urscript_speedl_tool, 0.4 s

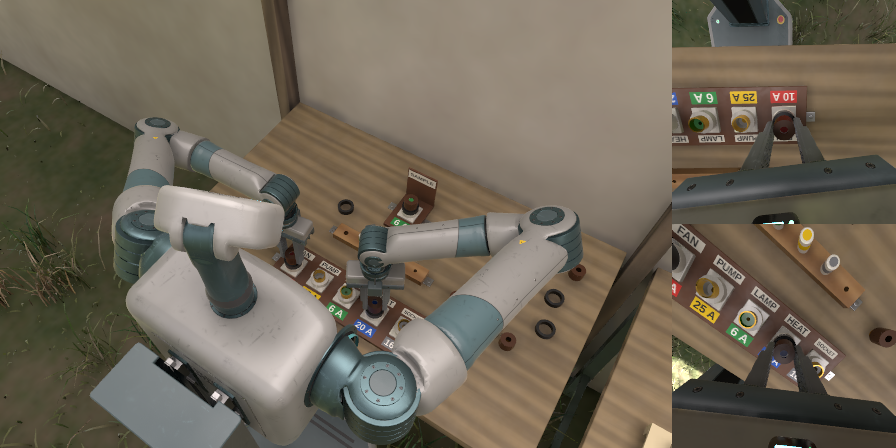R 42 1224 615, 0 100 0, 100 -1 -7, 36. L -168 1224 759, 0 100 0, -89 0 46, 36. Base. Camera 1292, -4 82 57, 100 4 0

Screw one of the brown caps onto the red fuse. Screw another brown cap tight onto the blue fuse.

speedl(in_tool([0.000, 0.000, -0.001, -0.01, -0.02, 2.12]), a=5) # right
rq_move(255) # right
speedl(in_tool([0.001, -0.001, -0.001, -0.01, 0.00, 2.09]), a=5) # left
rq_move(203) # left
set_base([0.000, 0.000, 0.000])
